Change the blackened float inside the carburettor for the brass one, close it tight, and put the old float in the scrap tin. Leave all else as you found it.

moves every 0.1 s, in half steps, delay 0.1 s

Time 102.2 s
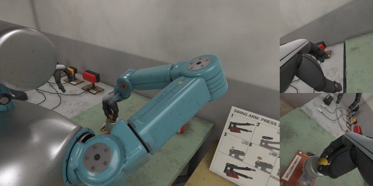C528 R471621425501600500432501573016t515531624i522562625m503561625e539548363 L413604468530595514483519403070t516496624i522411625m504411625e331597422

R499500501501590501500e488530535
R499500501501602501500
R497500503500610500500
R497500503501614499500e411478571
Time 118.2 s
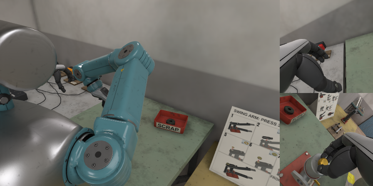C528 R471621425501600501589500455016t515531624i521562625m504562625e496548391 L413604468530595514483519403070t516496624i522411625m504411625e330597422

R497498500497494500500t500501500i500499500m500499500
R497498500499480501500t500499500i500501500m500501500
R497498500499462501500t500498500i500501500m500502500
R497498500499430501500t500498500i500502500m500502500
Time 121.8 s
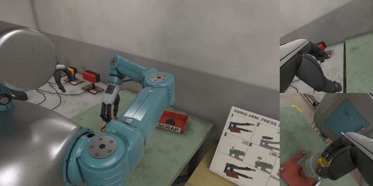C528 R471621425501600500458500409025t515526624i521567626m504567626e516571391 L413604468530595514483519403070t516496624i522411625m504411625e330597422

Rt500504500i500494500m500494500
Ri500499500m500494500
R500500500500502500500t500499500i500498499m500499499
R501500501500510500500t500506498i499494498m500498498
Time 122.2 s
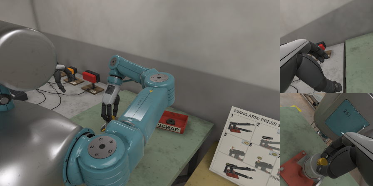C528 R471621425501600500458500409019t515529625i522564626m504561626e516571391 L413604468530595514483519403070t516496624i522411625m504411625e330597422

R501500501501524501500t501514496i499489497m501496498
R500500500501548501500t502519494i499486496m501493497
R500500500500580500500e562496464
R500500500500602500500i499486495m500492497
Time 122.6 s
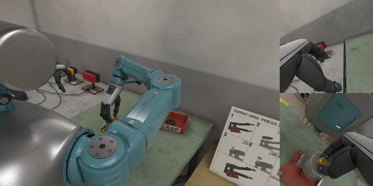C528 R471621425501600501442501419016t515531624i521563625m504562625e520572389 L413604468530595514483519403070t516496624i522411625m504411625e330597422

R501500499501610501500t503518494e582484434
R501500499501612501500
R500500500500612503500i499487496m500494498e565470429
R500500500500606503500
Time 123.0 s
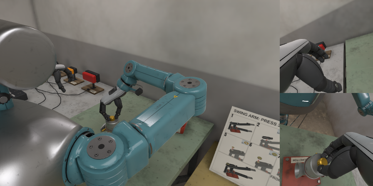C528 R471621425502600500400502491016t514531624i522562625m504561625e536569376 L413604468530594514483519403070t516496624i522411625m504411625e330597422

R499500499500594503500e528444447 Le501502501
R499500499501586501500
R499500499501578501500
R499500499501572501500
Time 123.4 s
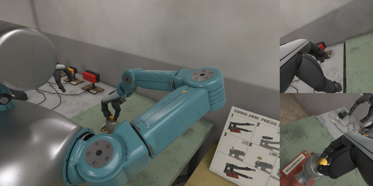C528 R471621425501600500417501555015t514531624i522562625m503560625e542558365 L413604468530594514483519403070t516496624i522411625m504411625e331597422

R499502499499568501500e483456495
R499502499499572501500e493498507
R497502500500582500500e499530523
R499502501500592500500t506518494m501493497e484530539
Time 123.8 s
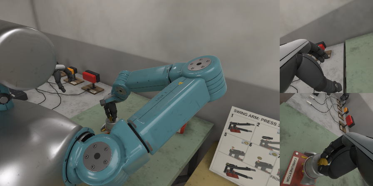C528 R471621425501600500455500589015t513531624i522563626m503561626e540550364 L413604468530595514483519403070t516496624i522411625m504411625e330597422

R499502501500602500500
R499502501500608500500e427480564
R497502503501610499500
R497502503501612499500
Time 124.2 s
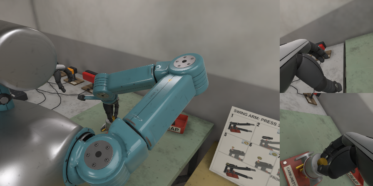C528 R471621425500600500526500597015t514531624i522562625m504561625e532551374 L413604468529595514483519403070t516496624i522411625m504411625e331597422

R499502501500612500500e401488557
R499502501500612500500
R499500501499614499500e418506542
R499502501499614499500t510519494e427510534
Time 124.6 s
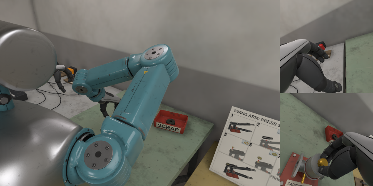C528 R470621425499600501587500549016t510531623i522561625m504562626e514549385 L413604468529595514484519403070t516496624i522411625m504411625e331597422

R501504499499612499500e428500524
R501502496499604499500i499492497m500489496e436488512
R498502493497568500500t502515495i499494498m500488495
Rt496512496i499494498m501491497
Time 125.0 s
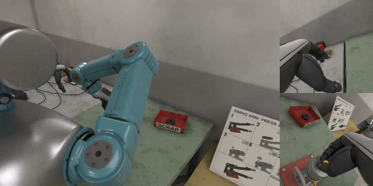C528 R472621427501600501597499475005t522539622i521555623m504563626e499548391 L413604469529595514484519403070t516496624i522411625m504411625e331597422

Rt494509497i499494498m501490497
hold
hold
R491502489497516503500e489496501
R491502489497532503500e477492501
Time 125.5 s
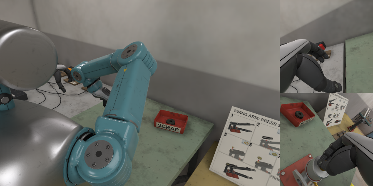C528 R472621427501600502595499470001t523542621i521554623m504562626e498548391 L413604469530595514483519403070t516496624i522411625m504411625e331597422

R491502489497526503500t495510497i500493498m500489496e483494501
hold
hold
Rt495511496i499493497m501487496
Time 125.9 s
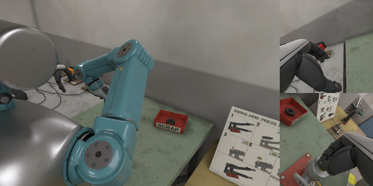C528 R472621427501600502589500455001t522541622i521552624m504562626e495547391 L413604469530595514483519403070t516496624i522411625m504411625e330597422

hold
Rt495509497i499495498m501489496
Rt494499500i500504500m500496497
Rt493488501i500513501m500504498
Rt493484502i500516502m500507499
Rt492482502i500516502m500507499
Rt493487501i500508501
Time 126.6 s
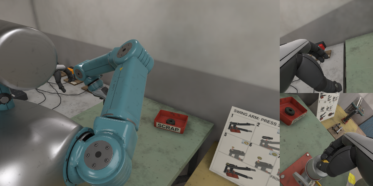C528 R471621426501600501589500455017t519532623i521563625m504566626e495547391 L413604469530595514483519403070t516496624i522411625m504411625e330597422

Rt498496500i500502500m500502500
Rt500501500
R500500500500490500500t502503500i500499500m500499500
R500500500500476500500
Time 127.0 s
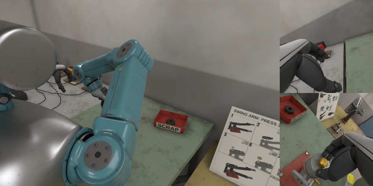C528 R471621425500600501590500456033t514522624i521570626m504570625e495547391 L413604468530595514483519403070t516496624i522411625m504411625e330597422

R500500500500450500500t501501500
R499500499499418499500
R499500499499398499500e532468475
R499500499500392500500
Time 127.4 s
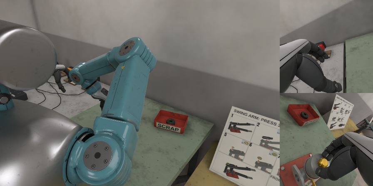C528 R471621425501600500599499490030t515524624i521569626m504570625e498544389 L413604468530595514483519403070t516496624i522411625m504411625e330597422

R499500499499390501500
R499500499499390501500e589508469
R499500499500392500500
R501500499500392500500
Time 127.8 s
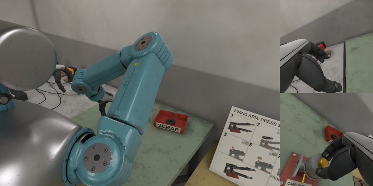C528 R470621425500600500576500565030t515524624i521569626m504570625e511541383 L413604468530594514483519403070t516496624i522411625m504411625e330597422

R501500499500414500500e574510456
R501500499500456500500
hold
hold
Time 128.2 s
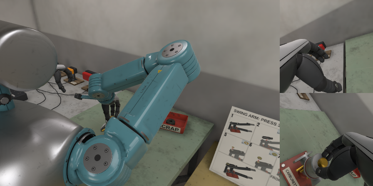C528 R470621425501600500527499596030t515524624i521569626m504570625e525543375 L413604468530595514483519403070t516496624i522411625m504411625e331597422

hold
hold
hold
R501502501499502501500t500505500i500494500m500495500
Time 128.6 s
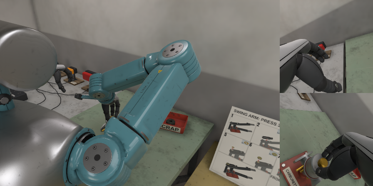C528 R470621425501600500527500596030t515524624i521569626m504570625e525543375 L413604468530595514483519403070t516496624i522411625m504411625e331597422

R503502500
Ri500494500m500495500
R501502499500502500500t500504500i500494500m500495500
R500502500t500499500i500494500m500495500
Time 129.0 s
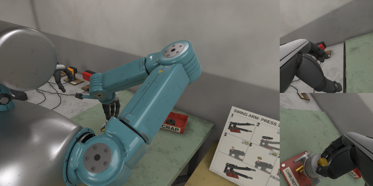C528 R471621425500600500528500596021t515528624i521564626m504564625e526543375 L413604468530595514483519403070t516496624i522411625m504411625e331597422

R500502500500502500500i500499500m500495500
R499502499500504500500t500504499i500495498m500499499
R499502499500506500500t501513497i499492497m500498498
R499502499500518500500t501520494i499487495m501495497
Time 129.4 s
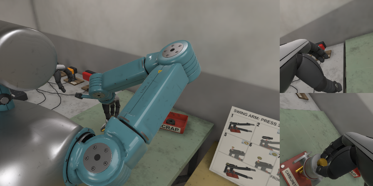C528 R471621425500600500531500595019t515528624i522562626m504562626e525543375 L413604468530595514483519403070t516496624i522411625m504411625e331597422

R500502500499534501500t502520493i499486495m501493497
R500502500497560500500t501513496i499489497m500495498e448494532
R500500500499584499500t503514496i499489497m500494498
R501500499499594499500t505517495i499489496m500493497e422498540
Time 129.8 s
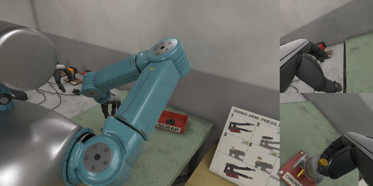C528 R470621425499600500560501580016t512530624i522560625m504562625e520543379 L413604468530595514484519403070t516496624i522411625m504411625e331597422

R504502498500590500500t506519494i499488496m501492497
R503502497501558499500
R501500496500524497500t508518494
R502502494499506499500m500491496
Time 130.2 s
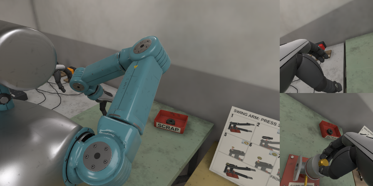C528 R470621426500600501591500541015t510531623i523558625m505563626e507543386 L413604469530595514484519403070t516496624i522411625m504411625e331597422

Rt510518495m500490496
hold
R503502497500510500500
R503502497500526500500t510518494
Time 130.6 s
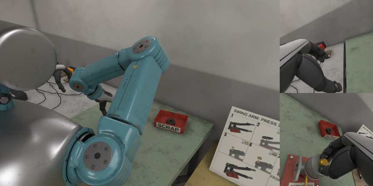C528 R470621426500600500592500539015t512531624i523559625m504563626e506543386 L413604469530595514483519403070t516496624i522411625m504411625e331597422

R504502496499530499500
hold
Rt501516495i498490496m500489496
hold
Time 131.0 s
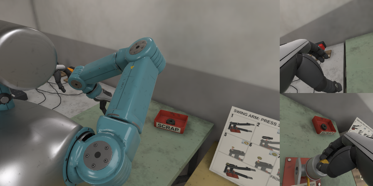C528 R470621426500600501597500526011t520534623i522557625m504563625e504545387 L412604469530595514484519403070t516496624i522411625m504411625e331597422

hold
Rt500511497i498493498m501491497
Rt500504499i499498499m500497499
Rt500499500i500501500m500501500
Ri500501500m500501500
Rt500499500i500502500m500502500
Rt500498500i500502500m500502500
R501502496499500501500t498494500i500505499m500506500
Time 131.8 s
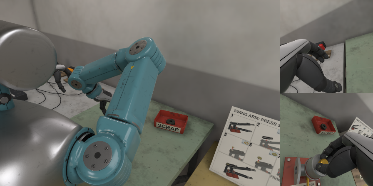C528 R471621426500600500597500525016t520531624i523561626m504564626e504545387 L413604469530595514483519403070t516496624i522411625m504411625e331597422

Rt496492500i499508499m500506500
Rt495492500i499509499m500506500
Rt497498500i498506500m500505500
R499500501500496500500i499501500
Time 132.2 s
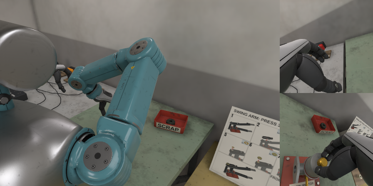C528 R471621425500600500597500525030t517524624i522568625m504569625e504545387 L413604468530595514483519403070t516496624i522411625m504411625e331597422

R499500501500476500500i499499501
R500498500501452501500t499501500m501501500
R501498499501424501500m501500500e549486471
R501500499500400500500m500497500
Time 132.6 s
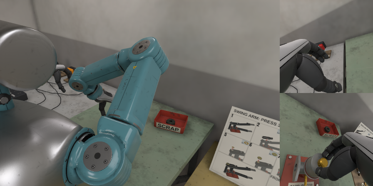C528 R470621425500600500591500541032t516524624i521570625m504573625e507544386 L413604468530595514483519403070t516496624i522411625m504411625e331597422

R500500497500390500500e585498452
R500500497500396500500
R500500497500432500500
hold
